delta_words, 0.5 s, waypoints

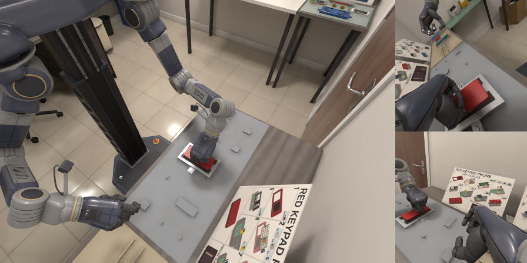R -209 600 163, 36 85 39, 90 -21 -38, 16, tips 17 25 106, 17 69 108, 6 43 74, -10 40 66, -21 39 60. L -6 713 363, -1 100 -1, 60 1 80, 0, tips 17 -41 106, 19 -50 107, 6 -46 62, -10 -43 55, -22 -42 50. Base. Camera 736, -1 82 57, 100 2 0

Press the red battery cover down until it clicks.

R left 1 up 1 away 1 tipaway 0 open 1t500500500i500500500m500500500r500500499l500500500 L up 20 away 1 tipaway 0t504478484i505520484m500500499r500500501l500500500 B501500500
